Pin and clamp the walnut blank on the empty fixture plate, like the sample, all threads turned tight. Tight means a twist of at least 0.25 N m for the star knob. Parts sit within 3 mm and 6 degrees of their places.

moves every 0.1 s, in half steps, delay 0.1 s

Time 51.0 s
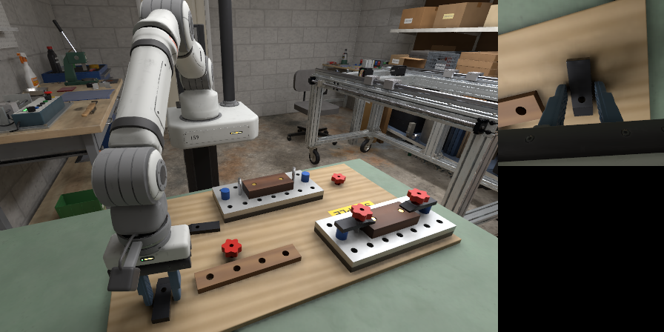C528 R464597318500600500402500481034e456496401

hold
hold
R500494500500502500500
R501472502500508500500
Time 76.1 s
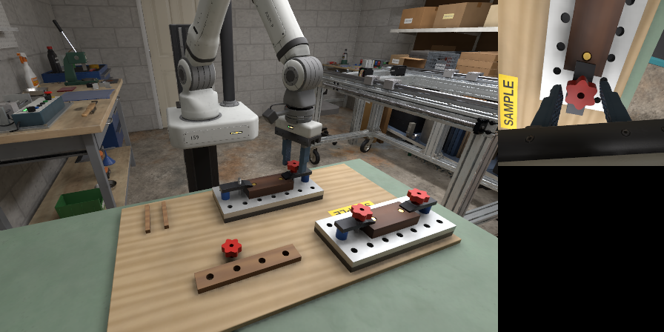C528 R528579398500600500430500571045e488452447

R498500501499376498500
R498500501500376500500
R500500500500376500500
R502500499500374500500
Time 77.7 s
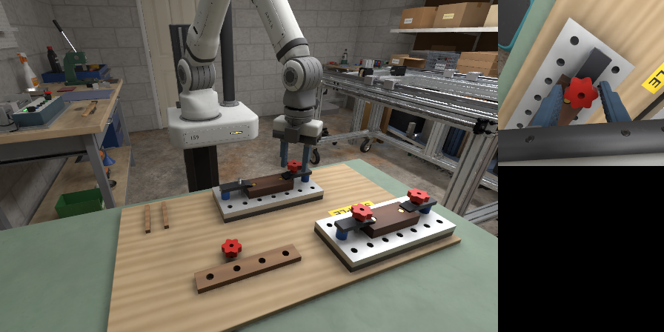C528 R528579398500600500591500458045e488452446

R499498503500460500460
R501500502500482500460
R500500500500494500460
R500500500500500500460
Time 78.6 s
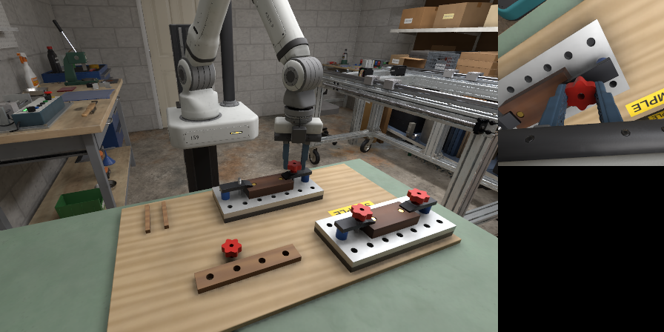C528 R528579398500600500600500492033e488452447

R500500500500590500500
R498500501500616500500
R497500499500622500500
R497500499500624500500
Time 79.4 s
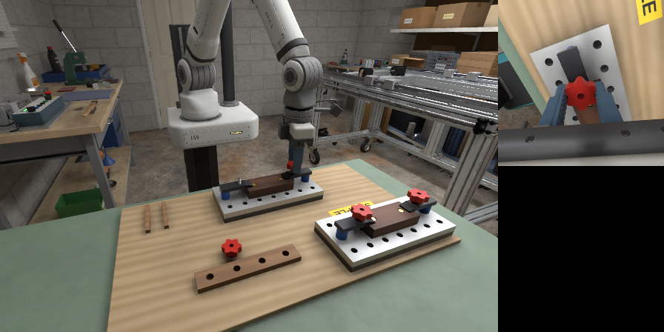C528 R529579398500600500499500400033e488452447

R498500501501624502500
R498500501501624502500
R498500501501626502500
R498500501501626502500
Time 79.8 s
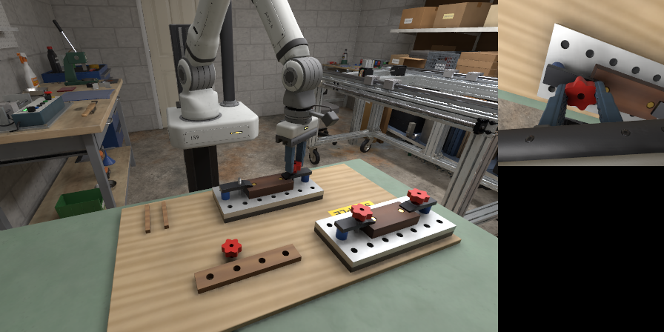C528 R528579398501600500422501437033e488452446

R499500503501626502500
R499500503501626502500
R499500503501626502500
R499500503501624502500
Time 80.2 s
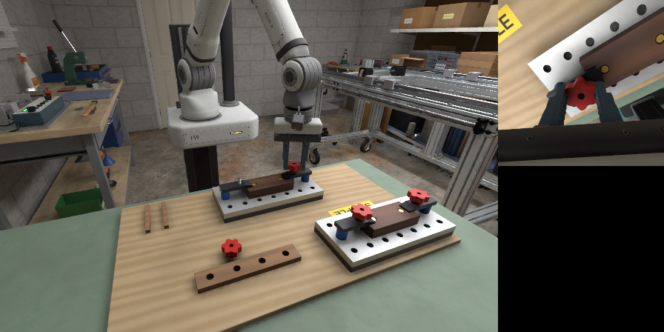C528 R528579398501600500401501511033e488452447

R499500503501624502500
R499500503501626502500
R499500503502626499500
R501500502502626499500
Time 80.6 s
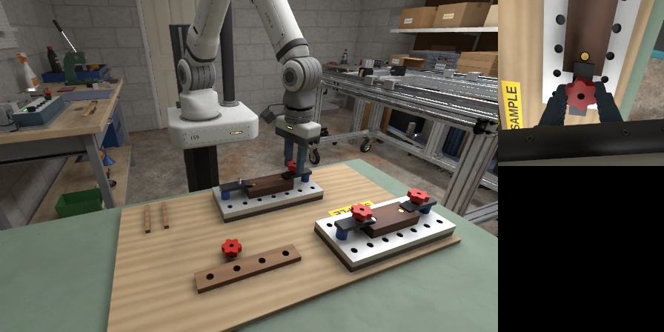C528 R528579398500600500455500589033e488452447

R501500502503624501500
R501500502500612500500
R500500500500596500500
R500500500502568499500
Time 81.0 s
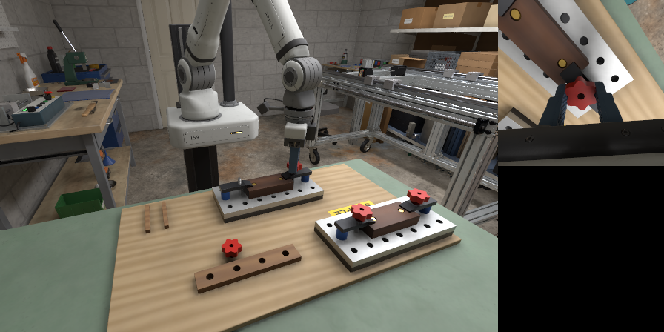C528 R528579398500600500535500594033e488452447

R500500500502542499513
R500500500500518500500
R500500500500506500500
hold
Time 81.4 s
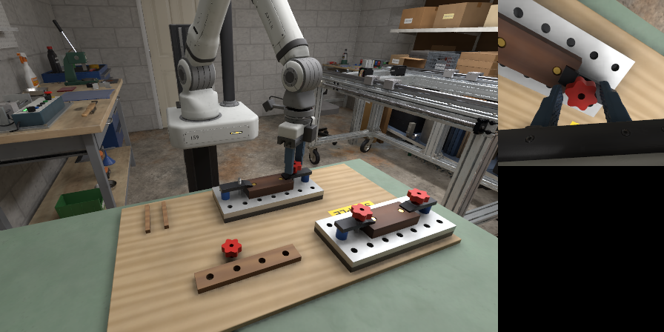C528 R528579398500600500558500581046e488452447

R500498500502492499500
R500498500502456499500
R500500500500414500500
R500500500500388500500
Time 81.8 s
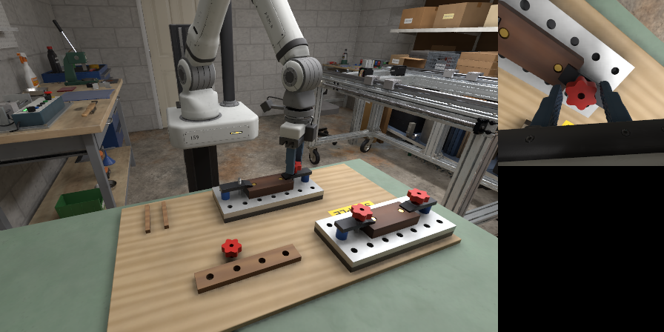C528 R528579398500600501549499587046e488452446

R500500500500378500500
R500498500500376500500
R500500500500376500500
R501500502500376500500
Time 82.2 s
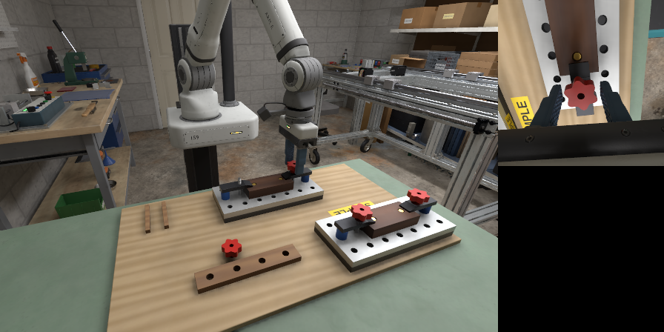C528 R528579398500600500458500591046e488452446

R500500500502376499500
R500498500502374499500
R500500500500374500500
R500500500500376500500
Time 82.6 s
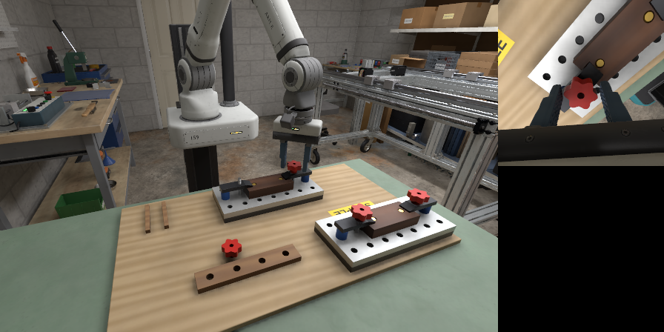C528 R528579398500600500407500536046e488452446

R500500500500376500500
R498498501500376500500
R498500501500376500500
R500500500502374499500
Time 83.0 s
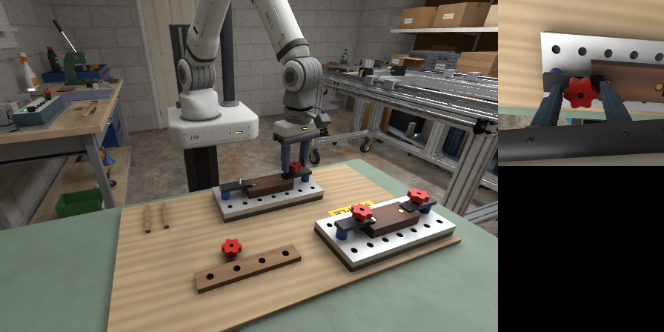C528 R528579398500600500419500442046e488452447

R500500500502374499500
R500498500500376500500
R500498500500376500500
R500500500500376500500
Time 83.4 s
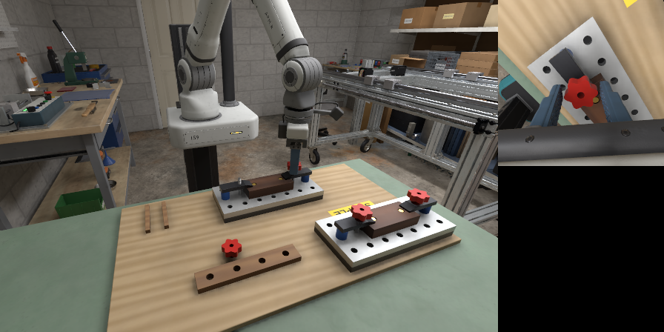C528 R528579398500600500494500400046e488452446

R500500500500376500500
R500500500499374498500
R501498502499376498500
R500500500500388500500
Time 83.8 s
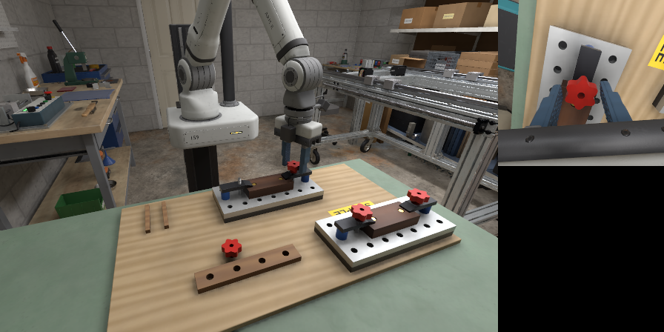C528 R528579398500600500574500432046e488452446

R500500500500404500500
R500500500500432500500
R498500501500460500460
R498500501500482500460
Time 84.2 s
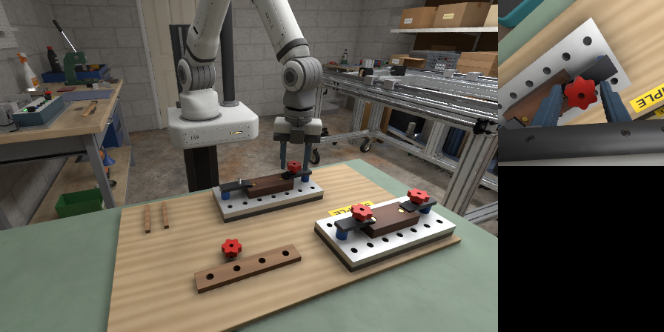C528 R528579398500600500599500485046e488452447

R500500500500494500460
R500498500500500500460
R500498500500502500464
hold
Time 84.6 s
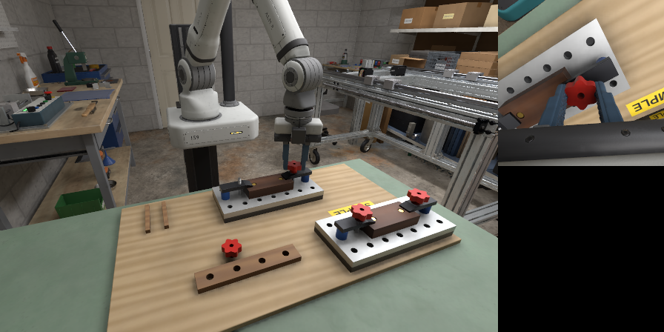C528 R528579398500600500600500491034e488452447

R498498501500500500500
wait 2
R498500501500544500500
R498500501500590500500
R498500501500616500500
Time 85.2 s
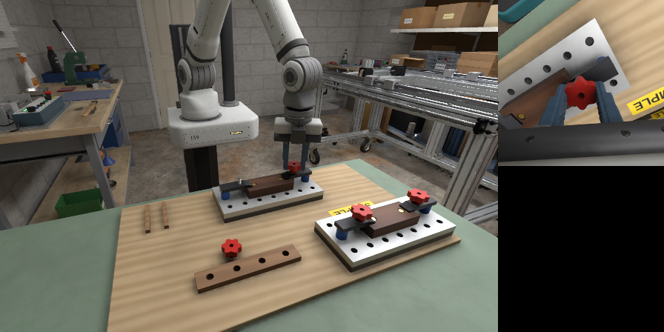C528 R528579398500600500598500480033e488452446

R498500501500622500500
R498500501500626500500
R498500501500626500500
R498500501500626500500
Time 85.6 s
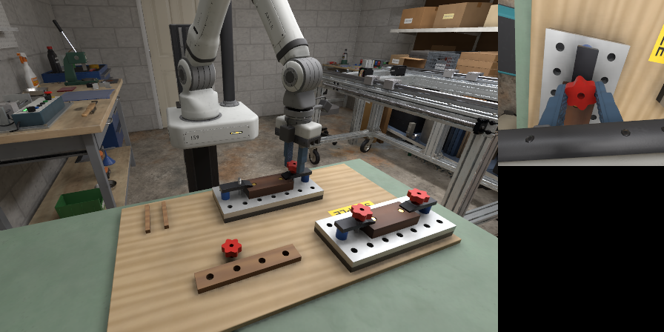C528 R528579398500600500550500413033e488452446

R498500501500624500500
R498500501500624500500
R498500501500626500500
R498500501501626502500
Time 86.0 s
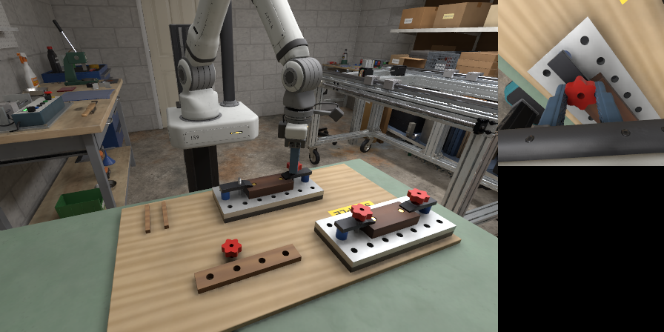C528 R528579398500600500465500406033e488452446

R498500501501626502500
R498500501500624500500
R498500501501624502500
R498500501501626502500
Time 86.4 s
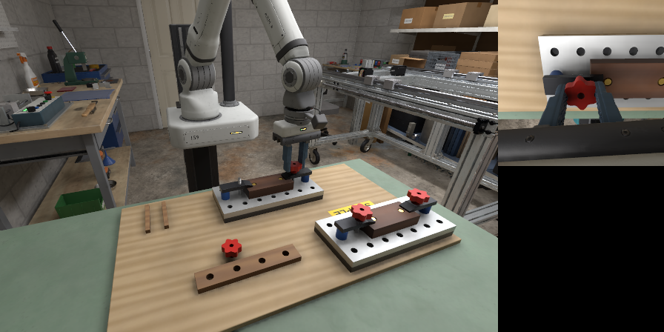C528 R528579398501600500409501458033e488452446

R498500501501626502500
R498500501501626502500
R498500501501626502500
R498500501501626502500
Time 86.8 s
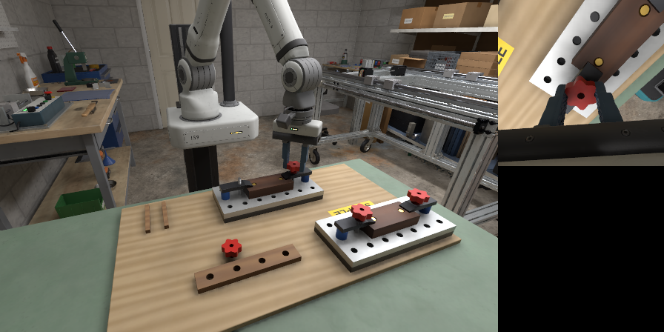C528 R528579398501600500410501544033e488452446

R498500501501624502500
R498500501501624502500
R498500501503624501500
R498500501502614499500
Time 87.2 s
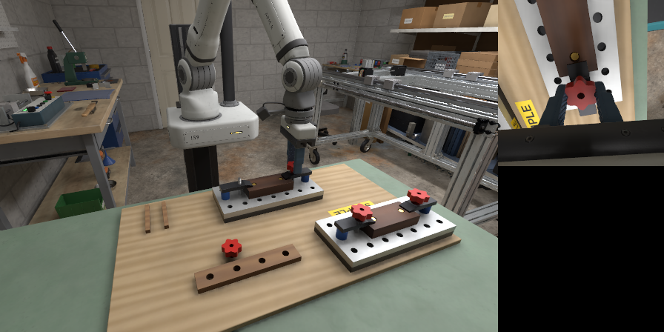C528 R528579398500600500488500599033e488452447

R498500501502598499500
R498500501502568499500
R498498501502540499512
R498498501502518499500
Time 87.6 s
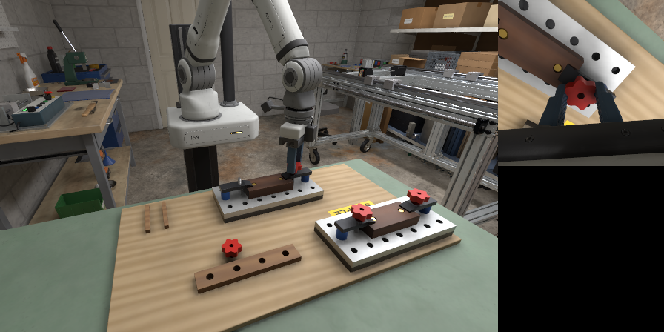C528 R528580398500600500553500585033e488452446

hold
hold
hold
hold
